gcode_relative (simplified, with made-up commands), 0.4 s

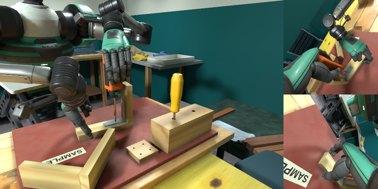R 443 -101 36, 12 35 -93, -95 31 0, 62, tips 15 8 125, 24 85 126, 6 85 125, -10 40 66, -21 39 59. L 483 -12 179, 4 5 -100, -68 73 1, 30, tips 34 -28 122, 17 -77 125, 4 -69 124, -13 -68 122, -28 -71 109. Base. Camera 862 -392 312, -55 76 -33, 81 59 0

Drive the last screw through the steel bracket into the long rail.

T2 G91 G1 X0.7 Y0.8 Z-1.4 A0.0 B0.0 C0.0 S12.4
